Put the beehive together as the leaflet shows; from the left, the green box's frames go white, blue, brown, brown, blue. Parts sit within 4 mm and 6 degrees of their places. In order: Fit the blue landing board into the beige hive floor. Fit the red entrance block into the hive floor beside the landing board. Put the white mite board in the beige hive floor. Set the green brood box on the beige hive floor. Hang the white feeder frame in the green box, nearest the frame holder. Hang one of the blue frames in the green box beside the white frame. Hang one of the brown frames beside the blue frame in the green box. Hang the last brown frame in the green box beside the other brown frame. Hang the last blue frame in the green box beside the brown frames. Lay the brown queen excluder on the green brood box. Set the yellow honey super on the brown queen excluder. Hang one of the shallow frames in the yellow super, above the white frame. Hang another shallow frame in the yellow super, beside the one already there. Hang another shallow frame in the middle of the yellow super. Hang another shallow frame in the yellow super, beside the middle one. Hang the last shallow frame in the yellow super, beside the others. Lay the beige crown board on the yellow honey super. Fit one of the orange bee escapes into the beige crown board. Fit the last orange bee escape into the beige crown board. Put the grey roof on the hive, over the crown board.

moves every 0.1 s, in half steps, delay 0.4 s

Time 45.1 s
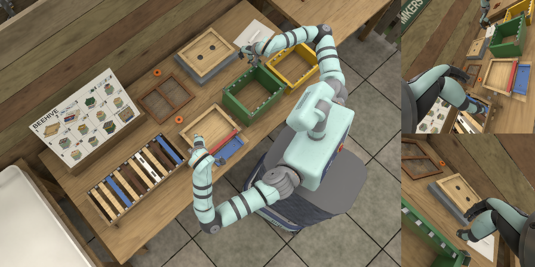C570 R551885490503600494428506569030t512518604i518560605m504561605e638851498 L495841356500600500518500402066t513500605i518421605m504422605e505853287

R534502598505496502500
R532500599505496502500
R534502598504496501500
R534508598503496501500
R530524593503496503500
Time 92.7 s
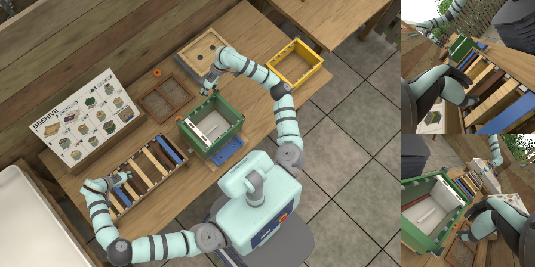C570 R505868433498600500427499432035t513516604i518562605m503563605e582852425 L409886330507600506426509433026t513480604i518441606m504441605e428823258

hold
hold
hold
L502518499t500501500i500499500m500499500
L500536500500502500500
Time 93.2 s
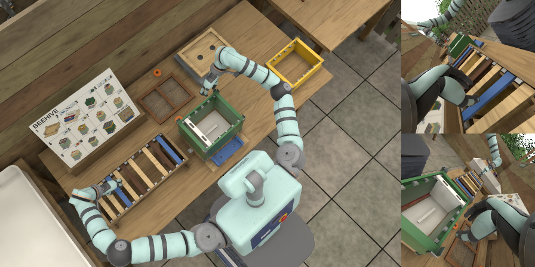C570 R505868433498600500427499432035t513516604i518562605m503563605e582852424 L403887325506600506426509433026t513480604i518441606m504441605e427824258

L498544501m500499500
L500546500t500501500
L502538499
L502524499
L502512499
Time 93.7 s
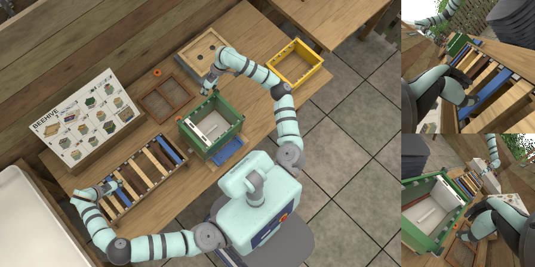C570 R505868433498600500427499432035t513516604i518562605m503563605e582852424 L402894325506600506426509434028t513481604i518440606m503440605e426827260

L502506499
hold
hold
Lt500497500i500504500m500503500
Lt500495500i500506500m500505500
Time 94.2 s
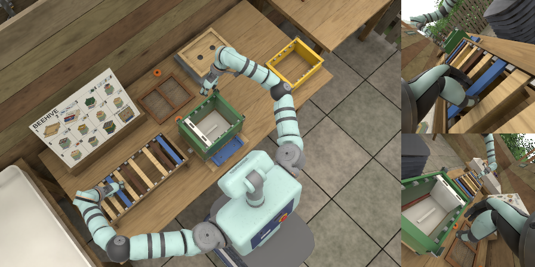C570 R505868433498600500427499432035t513516604i518562605m503563605e582852424 L402900325506600506426508434029t513481604i518440606m503440605e425829261

Li500506500m500505500
Lt500496500i500506500m500505500
Lt500501500i500501500m500505500
Lt500500499i500502500m500501500
Lt501493498i500506498m500501499
Lt501486497i499510497m500503498
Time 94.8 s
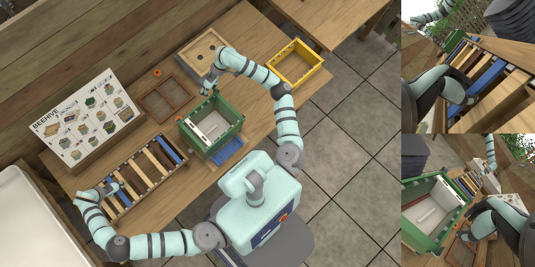C570 R505868433498600500427499432035t513516604i518562605m503563605e582852424 L402900325506600506426508434020t513478605i518446606m503445606e425829261

L501498497t502483496i499512496m500505498
L501482497m500505498
L502462499i500512496m500506498
L502442499
L502426499t501484495
L502412499
L502402499e512464498
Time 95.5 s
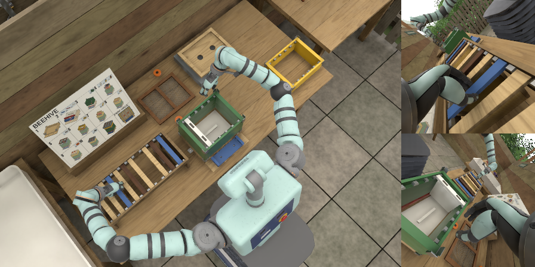C570 R505868433498600500427499432035t513516604i518562605m503563605e582852424 L402898325506600506426508434017t513476604i518447606m503446605e426828260

L504398499
L507396502
L517402511
L533412522
L555436538
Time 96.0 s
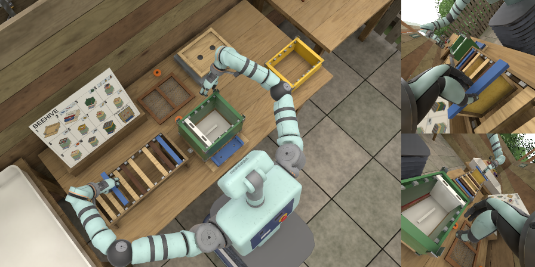C570 R505868433498600500427499432035t513516604i518562605m503563605e582852425 L402877325506600506426508434017t513476604i518447606m503446605e429821257

L573460553
L580476559
L582488561e506478523
L584490560
L587490561
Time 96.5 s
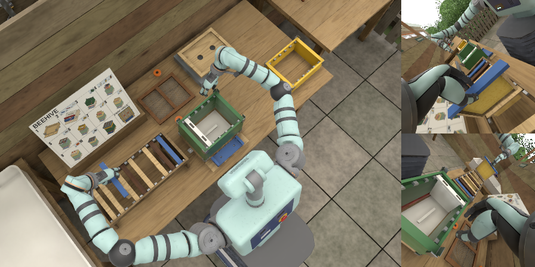C570 R505868433498600500427499432035t513516604i518562605m503563605e582852425 L411852332506600506426508434017t512476604i518447606m503446605e432812258

L587490561
L584490560
L582490561
L585490562e516476554
L585490562e520474559
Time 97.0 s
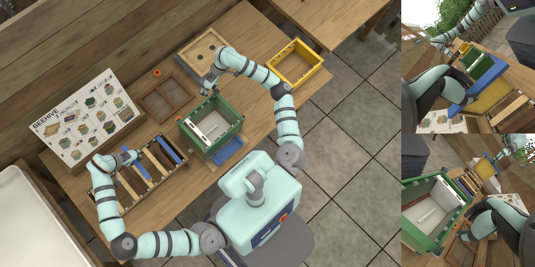C570 R505868433498600500427499432035t513516604i518562605m503563605e582852424 L434848349505600505426508434017t512476604i518447606m503446605e434807265

L585490562e522478562
L584490560
L584492560
L583490562
L583490562
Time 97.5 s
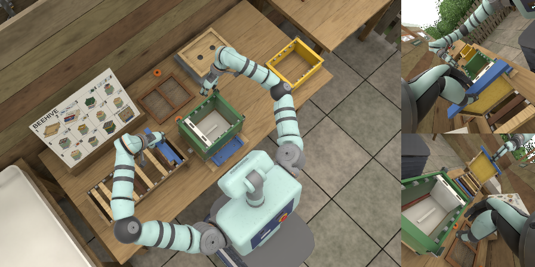C570 R505868433498600500427499432035t513516604i518562605m503563605e582852424 L457844367506600505425508434017t512476604i518447606m503446605e439800280

L585490562
L582492561
L577504558
L571518552
L551538537
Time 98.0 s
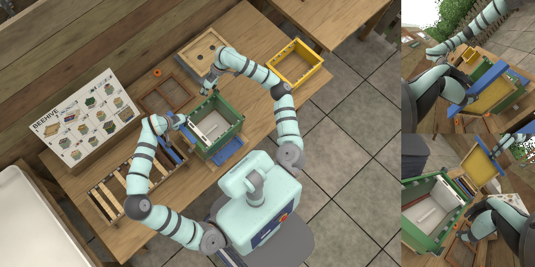C570 R505868433498600500427499432035t513516604i518562605m503563605e582852424 L480841384506600505425507434017t512476604i518447606m503446605e448796299

L531552521
L513550508
L503538501
L500522500500500500500
L501510497
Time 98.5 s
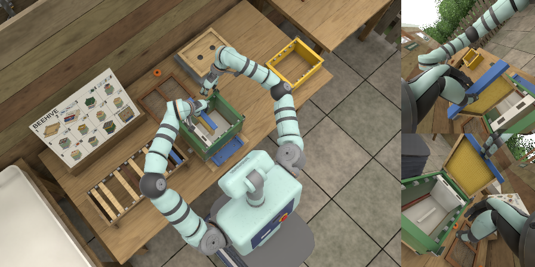C570 R505868434498600500427499432035t513516604i518562605m503563605e582852424 L498846398506600505425508434017t512476604i518447606m503446605e457798313

hold
Lt503484495
hold
hold
hold
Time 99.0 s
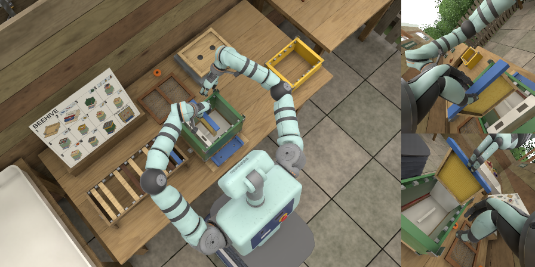C570 R505868434498600500427499432035t513516604i518562605m503563605e582852424 L499854399506600505426508434017t512476604i518447606m503446605e456800314

L500516500496498501500
L501536502495498504500
L501562502495498504500
L501584497
L501594496499500498500
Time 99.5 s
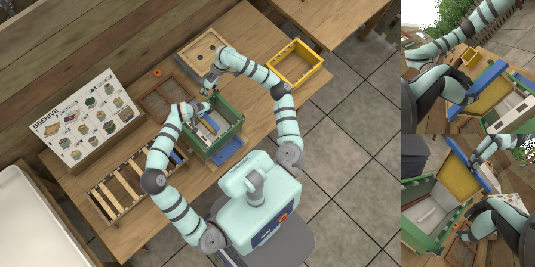C570 R505868433498600500427499432035t513516604i518562605m503563605e582852424 L499854399506600505426508434017t513477604i518447606m503447605e456800314

L501590496499500496500
L501574497
L501554497
L501534497
L501520497
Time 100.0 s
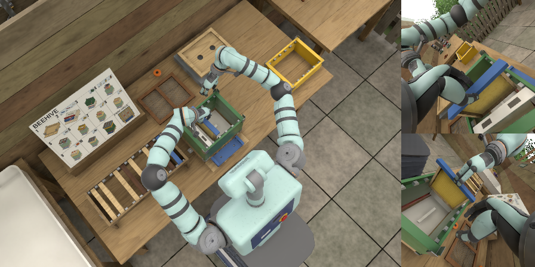C570 R505868433498600500427499432035t513516604i518562605m503563605e582852424 L499875399505600501426504432017t513477604i518447606m503447605e454809321

L501510497
L501504497
L499502498t501484495i498512496m501505498
L498500501
hold
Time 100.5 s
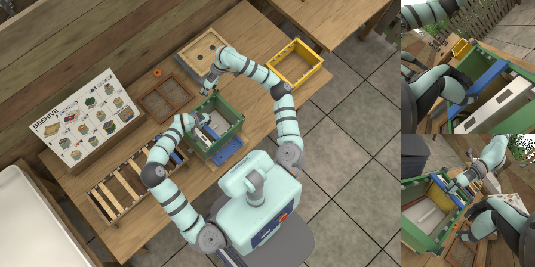C570 R505868433498600500427499432035t513516604i518562605m503563605e582852424 L499887399505600501426505432017t513477604i518447606m503447605e453814323

L500500500
L499502498501500502500
L499506498503500503500
L501508497
L501512496503500501500
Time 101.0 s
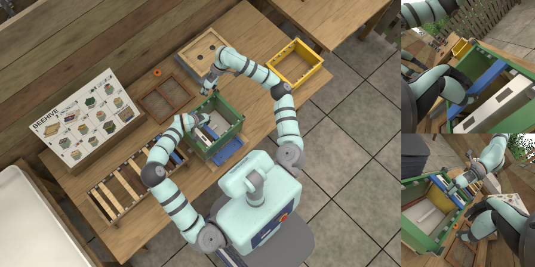C570 R505868433498600500427499432035t513516604i518562605m503563605e582852424 L499887400505600501426505432017t513476604i517447606m504447605e453815323

L501514496
L501512497
L501508497
hold
hold
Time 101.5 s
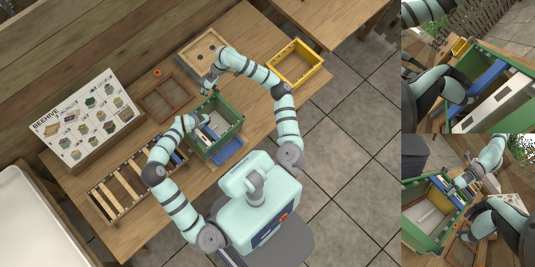C570 R505868434498600500427499432035t513516604i518562605m503563605e582852424 L499890400504600503426505433017t513476604i517447605m504447605e454815324

L499502498t500492498i500506498m500502499
Lt500501500i500501500m500501500
Li500499500m500499500
L501502497t500501500i500498500m500498500
Lt500502500i500498500m500497500
Lt500502500i500497500m500497500
Lt500503500
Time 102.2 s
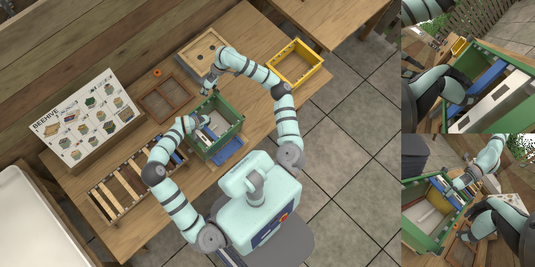C570 R505868433498600500427499432035t513516604i518562605m503563605e582852424 L499891400504600503426505433020t512478604i517446606m504446605e454816324

Lt500501500i500497500m500498500
hold
Li501499500
R503498497500504500500 L499490498
R509494495500510500500 L499472498
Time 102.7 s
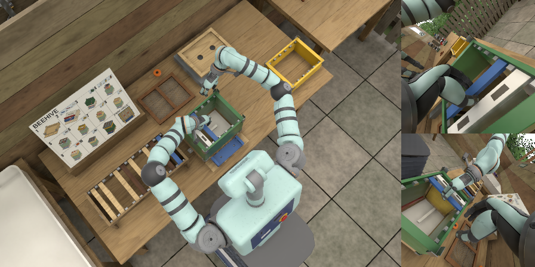C570 R505868433498600500427499432035t513516604i518562605m503563605e582852424 L499891399504600503426505433026t512481604i517443606m504442605e454816324

R518488490500518500500 L501452497
R524482490500526500500 L501436497
R528480488500530500500 L492428490
R530480488500534500500 L473426478
R529480486500536500500 L450448460
R529478486498534501500 L431488446
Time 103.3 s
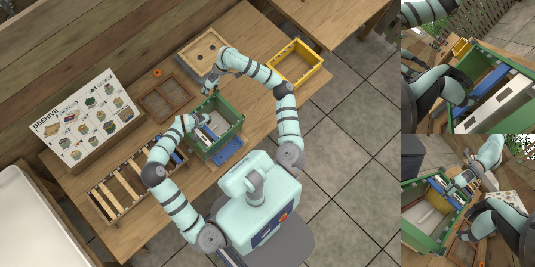C570 R507866433499600500420499440035t513516604i518562605m503563605e589851425 L499883400504600503426505433027t512481604i518442606m504441605e454810322

R530480488498534501500 L420512439
R530480488499534498500 L419520437
R531478487499534498500 L419522437501500497500
R531478487500534500500 L418522435
R530480488500536500500 L418522435
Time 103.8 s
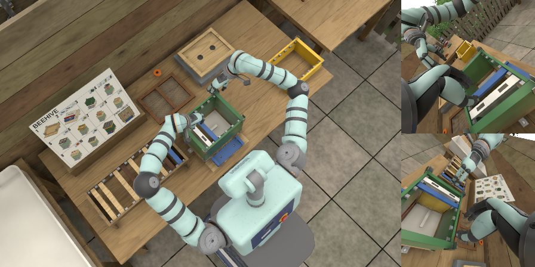C570 R516861430498600500405498469035t513516604i518562605m503563605e604846422 L486871390504600503426505433027t512481604i518442606m504441605e445806307

R530480488498536501500 L419522437
R531480487498534501500 L418522439500502500500
R532480489499534498500 L418522439
R530478488499534498500 L419520437
R530478488500534500500 L419520437500500500500
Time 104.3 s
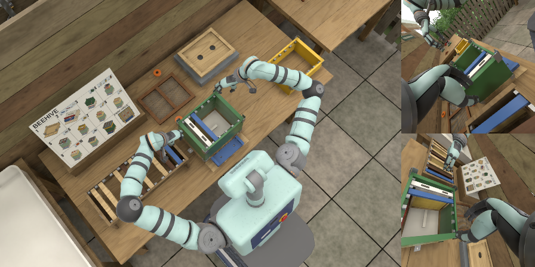C570 R524855427499600501400499503035t513516604i518562605m503563605e616837417 L463877373505600505426507433027t512481604i518442606m504441605e433812287

R531478487500534500500 L420520439
R532480489500534500500 L420522439
R532480489500536500500 L420522441500500500500
R531480487499536498500 L425518443e497516472
R530480488499534498500 L437516452e499508484
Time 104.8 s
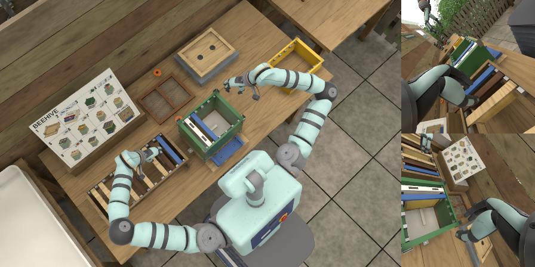C570 R532849424499600500407499536035t513516604i518562605m503563605e625829410 L441883356506600505426508433027t512481604i518442606m504441605e428819270

R528480490500532500500 L456512464
R525484492500526500500 L476506479
R519490493497518499500 L490502491
R511494496497510499500 L497500499500500500500
R506498498500506500500
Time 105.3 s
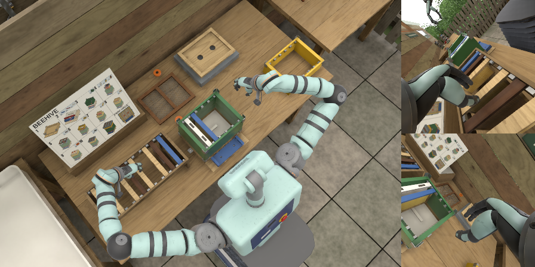C570 R541843421499600501424499565035t513516604i518562605m503563605e630824405 L421888341507600506426509433027t512481604i518442606m504441605e427823262

R503500497
L504500499
hold
hold
hold
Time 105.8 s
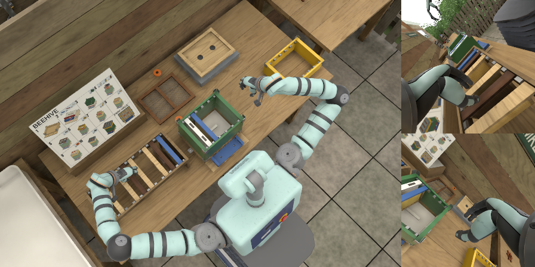C570 R544841420500600500433500575035t513516604i518562605m503563605e630823405 L418888339507600506426509433027t512481604i518442606m504441605e427823262

L499516498t501501500i500498500m499498500
L499534498500502500500
L500542500
L502544499
L501534497
L501522497
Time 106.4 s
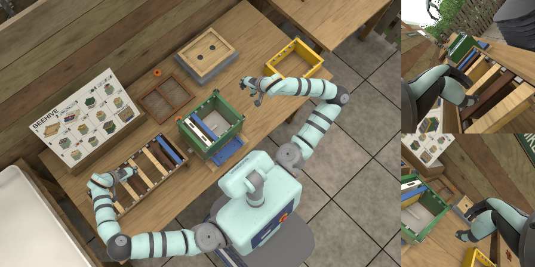C570 R544841420500600500433500575035t513516604i518562605m503563605e630823405 L418891339507600506426509434028t512481604i518441606m504441605e426825263

L502514499
L502506499
hold
hold
Lt500495500i500507500m500505500
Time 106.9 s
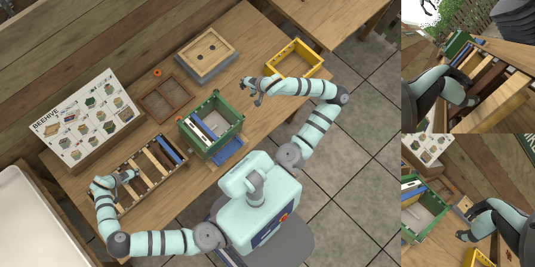C570 R544841420500600500433500575035t513516604i518562605m503563605e630823405 L418900339507600506425509434029t513481604i518440606m503439605e425828265

hold
Lt500495500i500507500m500505500
Lt500495500i500507499m500505500
Lt500501500i500502499m500505500
Lm500505500
Lt500493498i499506498m500501499
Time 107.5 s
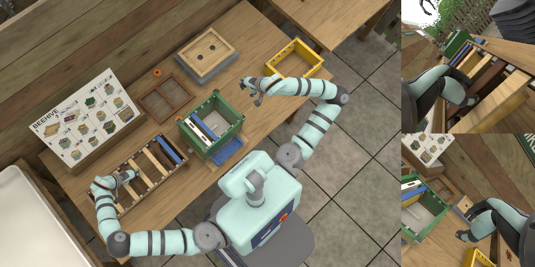C570 R544841420500600500433500575035t513516604i518562605m503563605e630823405 L418900339507600506425509434021t513478605i518445606m503444605e425828265

Lt501485496i499510497m501502498
Lt501480494i499512496m501503497
Lm501504498
L502490499t501483495
L502474499
L501452497t502483495
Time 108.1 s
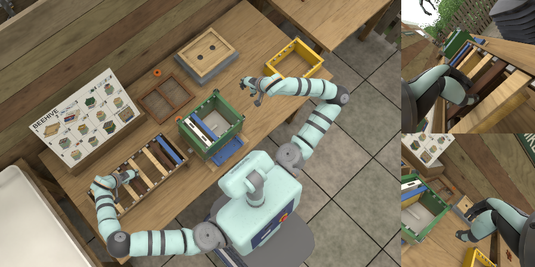C570 R544841420500600500433500575035t513516604i518562605m503563605e630823405 L418900339507600506425509434018t513478604i517448605m503447605e425828265

L501434497
L502418499
L502406499
L502398499e513464495
L502396499e513466500
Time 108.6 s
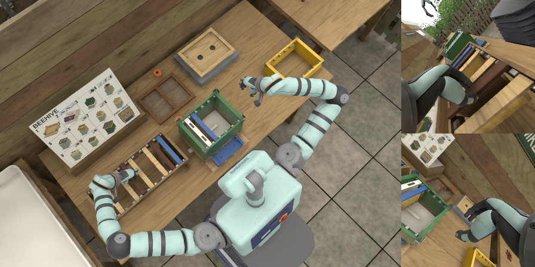C570 R544841420500600500433500575035t513516604i518562605m503563605e630823405 L418892339507600506425509434017t512477604i517448605m504447605e427825262

L510398505e512468504
L525406517
L545422531
L564448546
L578470555
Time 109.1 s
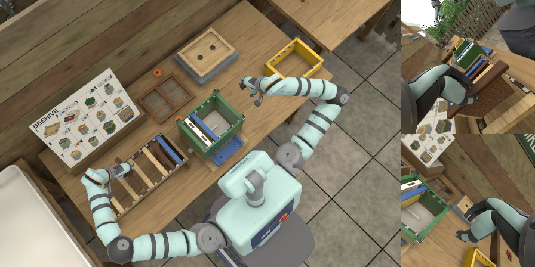C570 R544841420500600500433500575035t513516604i518562605m503563605e630823405 L418865339506600506425509434017t512477604i517448605m504447605e430815260

L584482560
L584488560e511476545
L584488560
L584488560
L584488560
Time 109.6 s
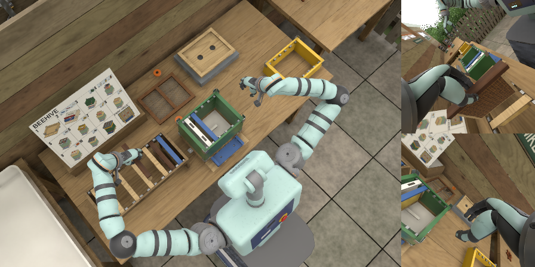C570 R544841420500600500433500575035t513516604i518562605m503563605e630823405 L434850351506600505425508434017t512477604i517448605m504447605e433809267

L584488560
L584488560
L584488560
L584488560
L584490560
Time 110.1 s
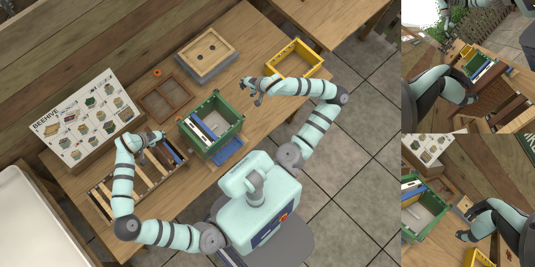C570 R544841420500600500433500575035t513516604i518562605m503563605e630823405 L457846369506600505425508434017t512477604i517448605m504447605e437803282

L584488560e546484567
L582488561e553486567
L582488561
L582494559
L576506554
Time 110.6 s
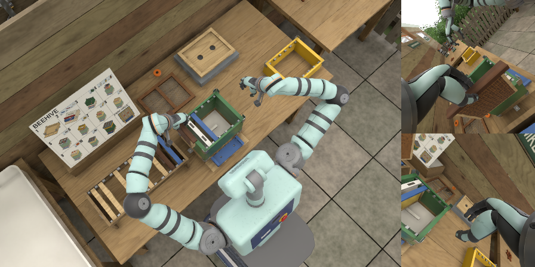C570 R544841420500600500433500575035t513516604i518562605m503563605e630823405 L480843386506600505425508434017t512477604i517448605m504447605e448798301

L562526544t503483495m499505499
L540546531
L520552516
L508544504
L501530497
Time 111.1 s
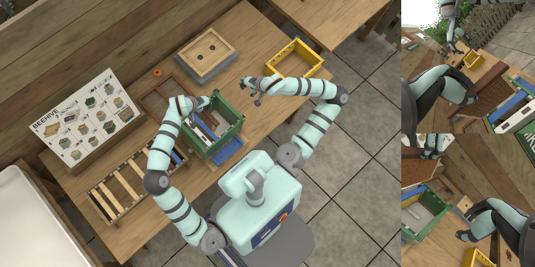C570 R544841420500600500433500575035t513516604i518562605m503563605e630823405 L502842402506600505425508434017t512477604i517448605m504447605e462798318

L501514497
L499506498
hold
hold
hold
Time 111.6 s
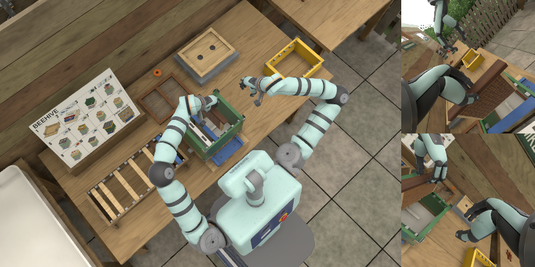C570 R544841420500600500433500575035t513516604i518562605m503563605e630823405 L507853406507600505425509434017t513477604i517448605m503447605e462802321

hold
L501500496
hold
hold
L499518498498500501500
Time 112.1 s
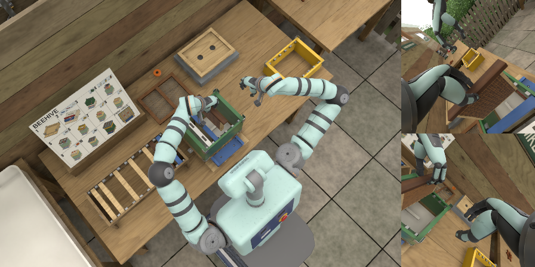C570 R544841420500600500433500575035t513516604i518562605m503563605e630823405 L506854406506600506425509434017t513477604i517448605m503447605e462802321

L499540498497502503500
L501564497497502503500
L503582497497500499500
L501590496
L501588496497500499500t501483495i500511497
L501574496
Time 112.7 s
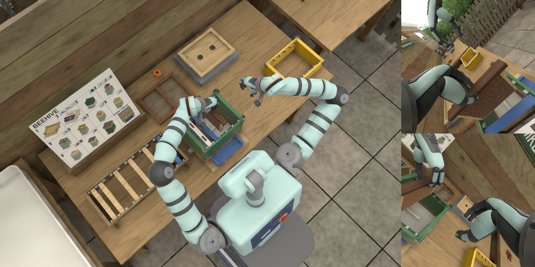C570 R544841420500600500433500575035t513516604i518562605m503563605e630823405 L506860406505600504425506435017t513477604i517448605m503447605e461805323

L501554497
L501534497
L499518496
L499508496
L499504498
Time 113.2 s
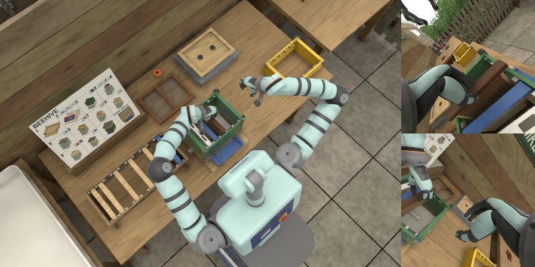C570 R544841420500600500433500575035t513516604i518562605m503563605e630823405 L507883405506600502425506434017t513477604i518447606m503447605e459816328

L500502500
L498500501
L498500501
L497500499
L499502498503500501500
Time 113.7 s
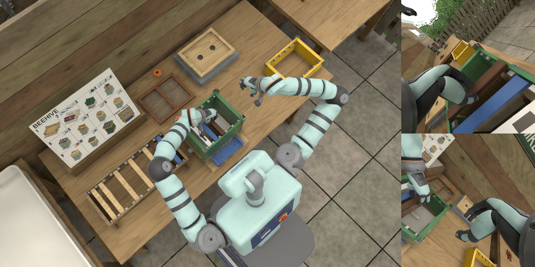C570 R544841420500600500433500575035t513516604i518562605m503563605e630823405 L507887405506600502425506434017t513477604i518448606m503447605e459817329

L501506497
L502508495503500501500
L502510495503500501500
L501512497
L501512496501500502500
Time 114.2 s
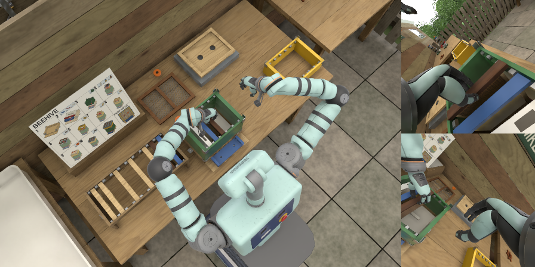C570 R544841420500600500433500575035t513516604i518562605m503563605e630823405 L506887406506600503425506434017t513477604i518447606m503447605e459818329

L501508496
L501504497
hold
hold
hold
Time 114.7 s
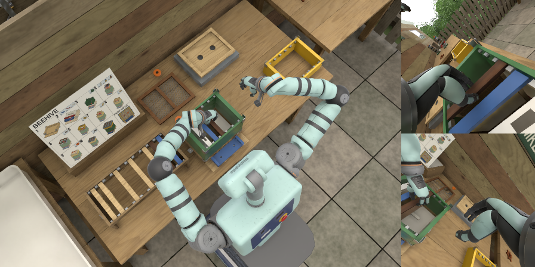C570 R544841420500600500433500575035t513516604i518562605m503563605e630823405 L506890406504600504425506434017t513477604i518447606m503447606e459818330

L499502496t500492498i500506499m500503499
Lt500499500i500500501m500501500
Lt500501500i500499500m500499500
Lt500502500i500499499m500498500
Lt500502500i500498499m500498500
Lt500503500i500497500m500497500
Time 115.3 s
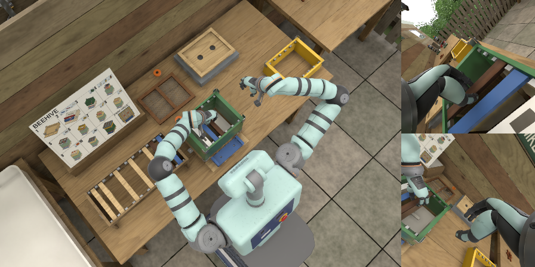C570 R544841420500600500433500575035t513516604i518562605m503563605e630823405 L506891406504600504425506434018t513477605i518446607m503446606e459818330

Li500497500m500497500
Lt500501500i500496500m500497500
hold
Li500499500
L501490497m501500500
L501472497
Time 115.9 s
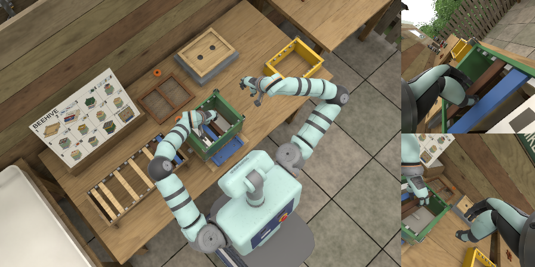C570 R544841420500600500433500575035t513516604i518562605m503563605e630823405 L506891406504600504425506434026t513481605i518442606m503442606e459819330

L501458497t500499500
L499450498i500501499m500500499
L499444498
L501444497
L501450497
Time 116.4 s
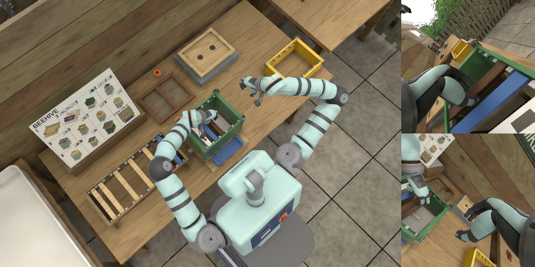C570 R544841420500600500433500575035t513516604i518562605m503563605e630823405 L506887406504600504425506434027t513481605i518441606m503441606e459815328

L499460498
L499472498
L499484498
hold
L501498497
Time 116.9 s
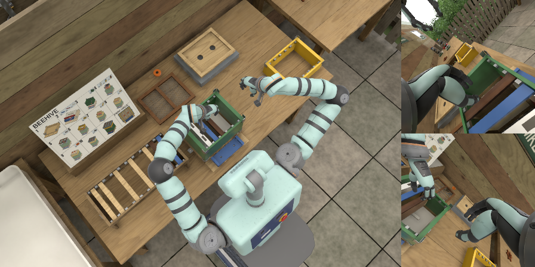C570 R544841420500600500433500575035t513516604i518562605m503563605e630823405 L507873406504600504425506434026t513480605i518442605m503441605e461809325

hold
hold
hold
L498500494499500498500
L487496486498504494500e471518491
